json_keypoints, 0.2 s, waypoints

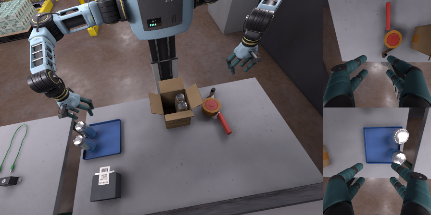R 437 -451 267, 0 4 -100, 0 -100 -4, 60, tips 19 -38 131, 19 38 131, -19 38 131, -19 -38 131. L 374 306 291, 0 0 -100, 0 -100 0, 43, tips 19 29 131, 19 -30 131, -19 -30 131, -19 30 131. Base. Camera 839 -77 817, -53 -1 -85, 16 98 -11
{"right": {"points": [436.8, -456.7, 387.1, 437.2, -411.6, 269.0, 436.9, -491.2, 265.5], "thumb": [18.8, -37.6, 130.8], "index": [18.6, 38.3, 131.2], "middle": [-18.6, 37.7, 130.9], "ring": [-18.6, -37.6, 131.0]}, "left": {"points": [374.2, 306.5, 410.9, 374.0, 274.9, 290.9, 373.9, 338.1, 290.9], "thumb": [18.6, 29.4, 130.7], "index": [18.6, -29.9, 131.2], "middle": [-18.6, -29.9, 131.2], "ring": [-18.6, 30.0, 131.2]}, "base": [0.0, 0.0, 0.000]}

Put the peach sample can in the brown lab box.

{"right": {"points": [443.8, -518.9, 379.6, 443.9, -477.2, 260.2, 443.5, -557.1, 259.0], "thumb": [18.3, -37.8, 130.9], "index": [18.6, 38.4, 130.6], "middle": [-18.6, 38.4, 130.9], "ring": [-18.6, -38.2, 131.0]}, "left": {"points": [374.3, 306.4, 410.9, 374.0, 274.9, 290.9, 374.0, 338.0, 290.9], "thumb": [18.6, 29.2, 131.3], "index": [18.6, -29.7, 131.4], "middle": [-18.6, -29.7, 131.4], "ring": [-18.6, 29.7, 131.4]}, "base": [0.0, -0.2, 0.000]}
